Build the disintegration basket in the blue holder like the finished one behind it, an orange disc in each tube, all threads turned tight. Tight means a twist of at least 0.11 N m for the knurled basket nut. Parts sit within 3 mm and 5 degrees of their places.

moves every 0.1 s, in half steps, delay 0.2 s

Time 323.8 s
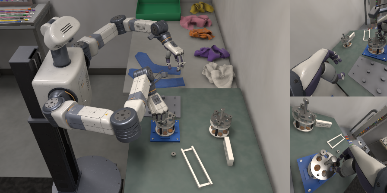C541 R512740492500600500556500417009t516530624i515563626m507544572r490541563l479540557e479686433 L533723569499595470421517558038t515479624i524427626m506427625r490460566l479461559e458702655

Rt487504500i513497500
Rt486507500i512494500
Rt492508499i506493499
Rt501508499i500492499
Rt507509499i496491498
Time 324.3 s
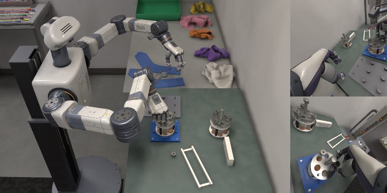C541 R512740492500600500556500417006t501532624i529562626m507544572r490541563l479540557e479686433 L533723569499595470421517558038t515479624i524427626m506427625r490460566l479461559e458702655

Rt508508499i495491498
Rt508505499i496495498
Ri496495498
Rt508504499i495495498
Rt509504499i495495498
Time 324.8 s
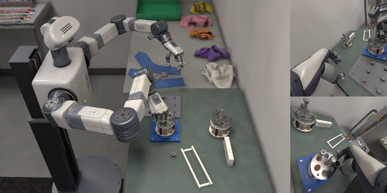C541 R512740492500600500556500417000t504536624i526557625m507544572r490541563l479540557e479686433 L533723569499595470421517558038t515479624i524427626m506427625r490460566l479461559e458702655

Rt510505498i494495497
Rt511506498i495494497
Rt510507498i495493498
Rt509508498
Ri499492498
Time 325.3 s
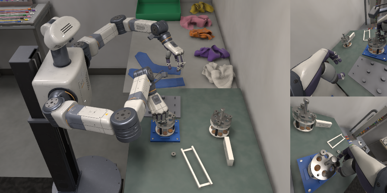C541 R512740492500600500556500417005t509532624i519561625m507544572r490541563l479540557e479686433 L533723569499595470421517558038t515479624i524427626m506427625r490460566l479461559e458702655

Rt503498500i499502500
Rt502495499i499505499
Rt500496499i500504499
Rt494498500i505502500
Rt488502500i511498500
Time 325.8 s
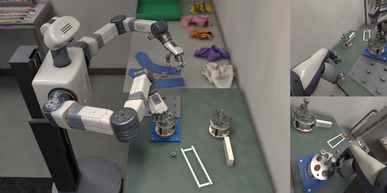C541 R512740492500600500556500417010t516530624i515564626m507544572r490541563l479540557e479686433 L533723569499595470421517558038t515479624i524427626m506427625r490460566l479461559e458702655

Rt486506500i513494500
Rt490508500i509493500
Rt498508500i502493499
Rt504509499i496491498
Rt508509499i495491498
